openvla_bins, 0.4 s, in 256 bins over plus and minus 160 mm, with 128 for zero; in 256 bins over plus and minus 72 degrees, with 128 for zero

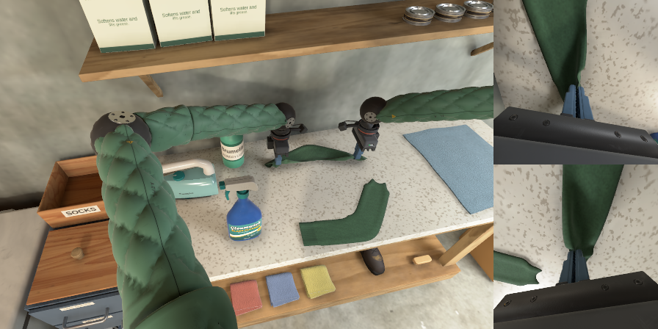R 423 -36 1061, 3 67 74, -6 -74 67, 3. L 119 -15 1051, 2 68 73, 7 73 -68, 4. Base. Camera 804, -2 -68 -73

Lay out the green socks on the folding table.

128 126 127 128 128 128 12 128 126 126 128 128 128 12 128 128 128
